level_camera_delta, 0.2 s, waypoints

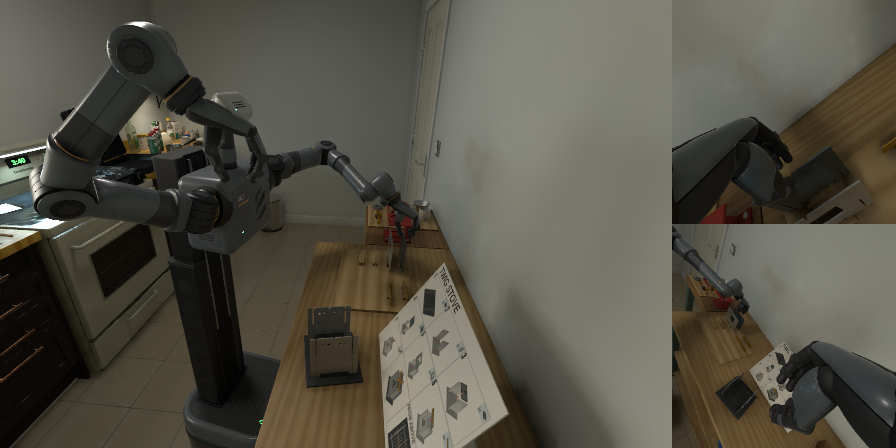R -175 169 578, 2 100 4, 94 -3 35, 28, tips 16 24 123, 26 69 124, 6 69 125, -15 69 121. L 282 563 1141, 0 100 0, -100 0 9, 19, tips 17 -29 123, 25 -64 125, 6 -64 125, -14 -65 121. Camera 710, 1 42 91, 100 -2 0

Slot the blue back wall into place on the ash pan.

R500500500500500500499t501500500i500499500m500500500r500500500 L500523499500500500492t500496500i500505500m500505500r500505500
